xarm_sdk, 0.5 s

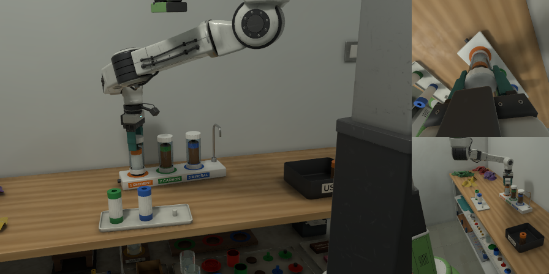R 900 139 155, 0 0 -100, 77 -64 0, 58. Base. Camera -515 594 613, 85 -45 -28, -47 -88 -2
arm.set_servo_cartesian([899.7, 139.2, 154.8, 179.9, 0.1, 50.5])
arm.set_gripper_position(522)
base.move(0.0, 0.0, 0.0)

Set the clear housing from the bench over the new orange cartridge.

arm.set_servo_cartesian([899.1, 139.3, 153.1, 179.9, 0.1, -13.3])
arm.set_gripper_position(437)
base.move(0.0, -0.1, 0.0)
